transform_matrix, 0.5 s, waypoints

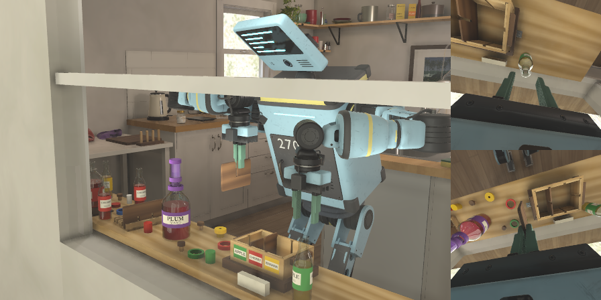R 404 -16 301, -1 0 -100, 3 100 0, 4. L 495 299 228, 0 0 -100, 1 100 0, 44. Base. Camera 1442 955 599, -70 -69 -18, -71 71 0
right matrix: -1.000 0.027 -0.010 0.404 0.027 1.000 0.003 -0.016 0.010 0.003 -1.000 0.301; gripper: 0.004
left matrix: -1.000 0.013 0.002 0.495 0.013 1.000 0.005 0.299 -0.002 0.005 -1.000 0.228; gripper: 0.044
base: 0.000 0.000 0.000

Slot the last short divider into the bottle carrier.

right matrix: -1.000 0.001 -0.010 0.398 0.001 1.000 0.009 0.149 0.010 0.009 -1.000 0.207; gripper: 0.000
left matrix: -1.000 0.013 0.003 0.495 0.013 1.000 0.004 0.299 -0.003 0.004 -1.000 0.228
